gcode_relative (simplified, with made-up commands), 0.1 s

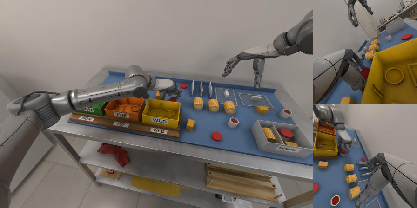R 589 -326 214, 0 0 -100, 82 57 0, 104, tips 9 -10 133, 25 112 135, 6 113 135, -11 113 131. L 654 -82 52, 9 -31 -95, -30 90 -33, 23, tips 15 -23 122, 17 -76 123, 6 -47 73, -11 -45 65. Base. Head 0 42. Camera 139 -2 495, 74 0 -67, 0 -100 0

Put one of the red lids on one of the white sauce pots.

T1 G91 G1 X0.1 Y-0.3 Z-0.1
T2 G91 G1 X1.0 Y-2.1 Z-1.6 A0.0 B0.0 C0.0 S7.1
